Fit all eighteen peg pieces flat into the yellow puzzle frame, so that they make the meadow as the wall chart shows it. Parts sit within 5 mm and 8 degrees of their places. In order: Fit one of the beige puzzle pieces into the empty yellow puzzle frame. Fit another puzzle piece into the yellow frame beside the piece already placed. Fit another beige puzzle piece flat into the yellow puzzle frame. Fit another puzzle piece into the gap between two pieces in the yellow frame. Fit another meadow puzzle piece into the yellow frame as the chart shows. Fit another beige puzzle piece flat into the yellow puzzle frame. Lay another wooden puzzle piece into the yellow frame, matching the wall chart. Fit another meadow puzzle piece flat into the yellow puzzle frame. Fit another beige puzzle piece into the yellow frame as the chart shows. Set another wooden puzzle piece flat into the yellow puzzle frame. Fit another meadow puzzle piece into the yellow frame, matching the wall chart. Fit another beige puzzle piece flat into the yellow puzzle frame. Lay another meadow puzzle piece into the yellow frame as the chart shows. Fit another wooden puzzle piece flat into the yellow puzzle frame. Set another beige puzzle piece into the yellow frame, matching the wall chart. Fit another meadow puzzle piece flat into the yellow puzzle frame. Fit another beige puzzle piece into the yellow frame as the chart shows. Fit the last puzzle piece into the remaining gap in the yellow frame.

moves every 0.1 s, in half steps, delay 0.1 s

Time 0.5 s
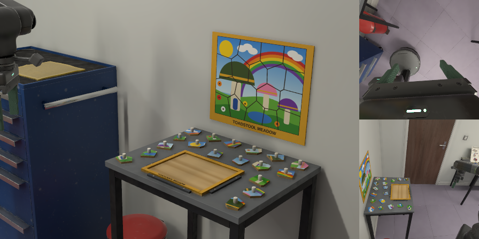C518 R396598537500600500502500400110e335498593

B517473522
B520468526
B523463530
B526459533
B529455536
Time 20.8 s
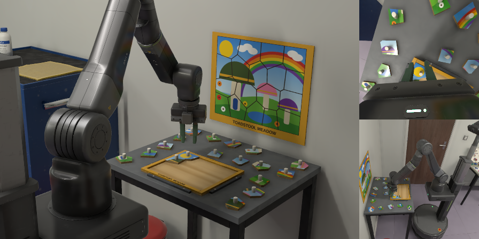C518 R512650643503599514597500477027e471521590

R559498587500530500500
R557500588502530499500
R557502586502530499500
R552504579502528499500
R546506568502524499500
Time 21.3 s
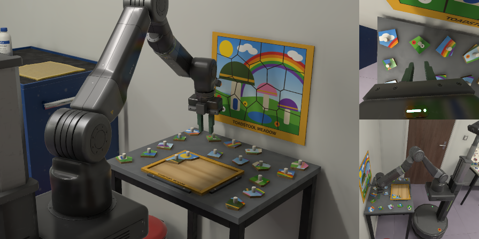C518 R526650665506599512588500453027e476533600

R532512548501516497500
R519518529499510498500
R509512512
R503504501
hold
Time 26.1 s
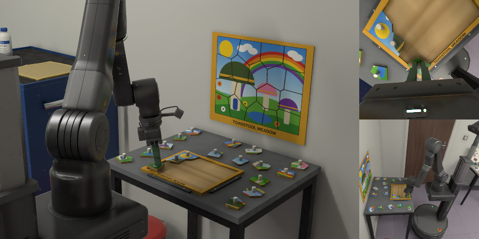C518 R484655606514599501509500400010e455511582

R495506498
R495504498
R497504497500500500517
hold
hold
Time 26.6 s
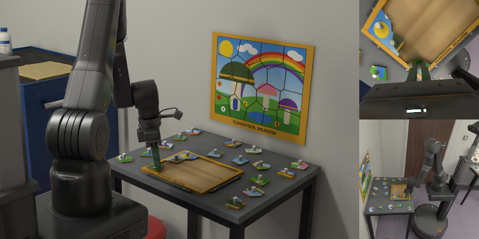C518 R484656606515599502508500400010e455512583

hold
hold
hold
R499496498
R499480498
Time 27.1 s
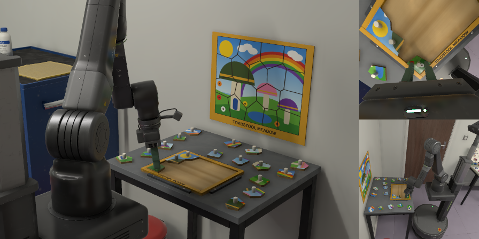C518 R483657605514599501508500400027e455512584

R502466499
R517468506500494500500
R537480514500488500500
R564488530500482500500
R585492539500474500500
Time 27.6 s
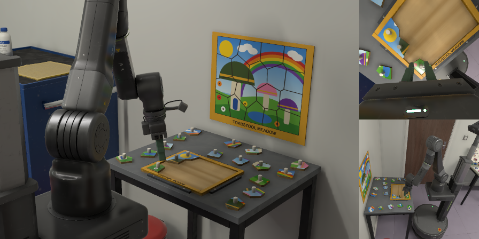C518 R489651608514599502515500401027e455509578

R597494544500470500500
R600494547500470500500
R602492546499470498500
R600494547499468498500
R600496547500468500500
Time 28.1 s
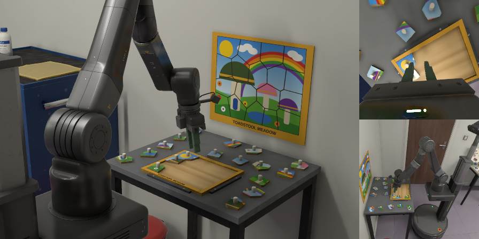C518 R515649621513599506541500409027e469514581

R600498547500468500500
R599498545501468497500
R599500545501470497500
R600504547500470500500
R598506547500470500500
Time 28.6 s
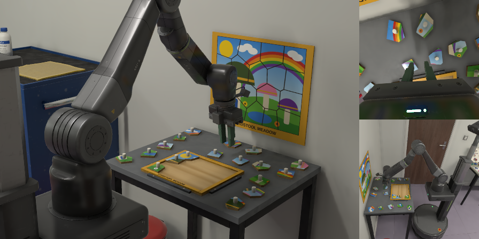C518 R543649635510599509566500425027e485525587

R590506544501472497500
R579504535501474497500
R556512524502482499500
R533518516502490499500
R513512508
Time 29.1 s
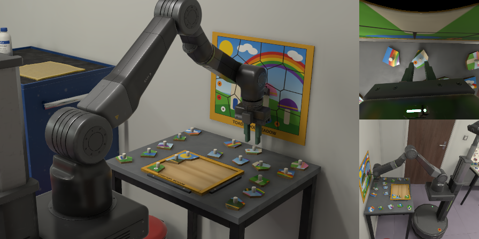C518 R564652645508599511581500442027e498539592

hold
hold
hold
R499510498
R499520498
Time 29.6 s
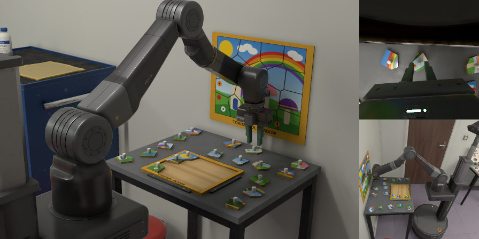C518 R565654645508599512582500442027e499542593

R497522499
R497516499
R499508498500498500500
R499502498500498500473
hold
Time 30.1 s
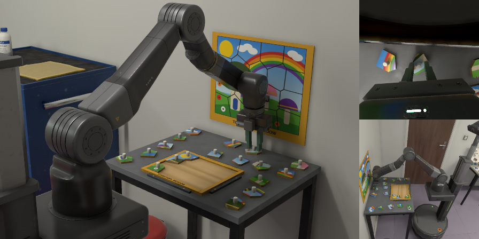C518 R565658645508599512582500443027e500544594

hold
hold
hold
hold
R499496498
R499484498
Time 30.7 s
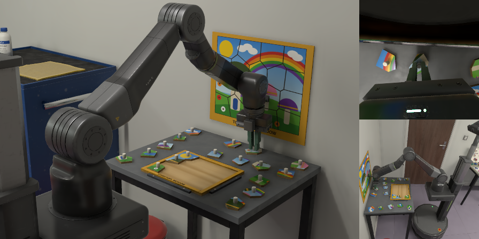C518 R565658645508599512582500443010e500544594

R495468498500502500500
R482456492500506500500
R462452484500512500500
R434464471500520500500
R413482459498526501500
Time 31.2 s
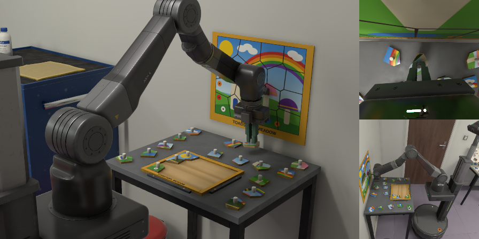C518 R561650644508599512579500439010e496537591

R400492453498530501500
R398494454500532500500
R396494453500532500500
R396496453500532500500
R396500453500532500500
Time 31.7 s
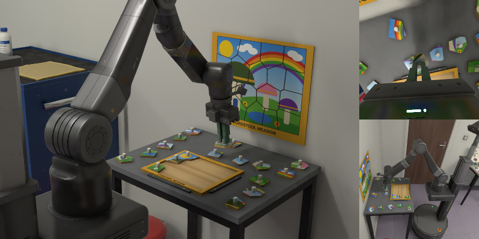C518 R535647632512599508559500419010e481521585

R397502452499532503500
R397502452499532503500
R398504454500532500500
R406506458500530500500
R418506462501526502500
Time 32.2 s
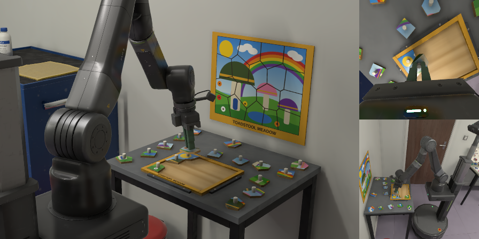C518 R507648619514599504532500405010e465512580

R441508472501518502500
R464512483500510500500
R484524491
R494532496501502502500
R499522498
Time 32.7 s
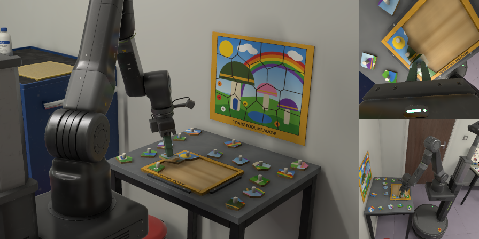C518 R493652612514599502518500402010e458511581

hold
hold
hold
R502498499
R504500499
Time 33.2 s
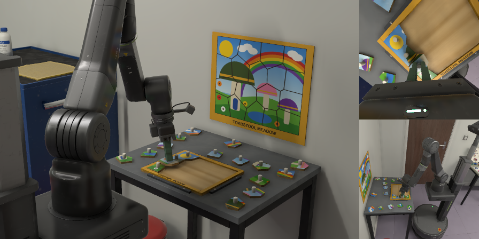C518 R493654612513599503518500402010e459513583

hold
R500502500
R499506498
R499510498
R498508501
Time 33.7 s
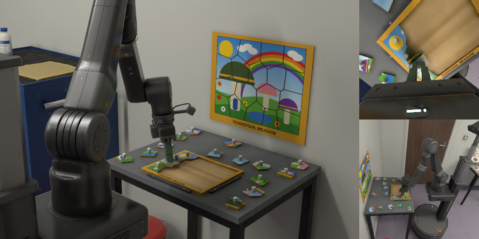C518 R493656612513599503518500402010e460513584

R494506502
hold
R497502499499500498517
hold
hold
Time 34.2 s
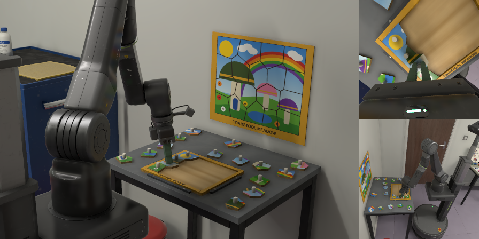C518 R493657613514599502518500402010e460514586

hold
R499496498
R499480498
R501466496
R511468483501496502500
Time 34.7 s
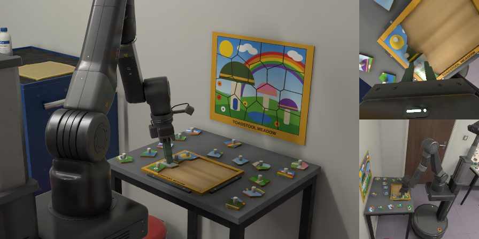C518 R492655613514599502518500402027e459513584

R522478467501490502500
R541486443499484504500
R555490423498478505500
R562492414498474505500
R563494411498474505500
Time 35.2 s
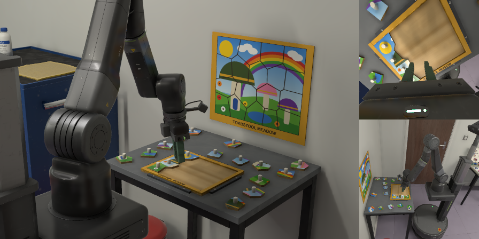C518 R504650597510599504534500406027e467508572

R565494408498474505500
R565496410497472503500
R565498410497472503500
R565502408495474504500
R565504408495474504500
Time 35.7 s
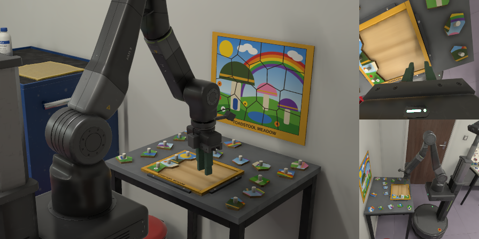C518 R520649575504600504555501416027e478507561

R563504411495474504500
R559506417494476502500
R552508426494478502500
R537514448496484501500
R521522469498490501500
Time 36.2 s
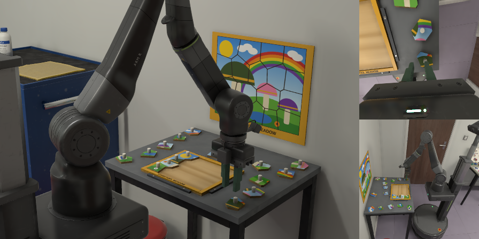C518 R536651554500600501572501431027e492510551

R508516487
hold
hold
hold
hold
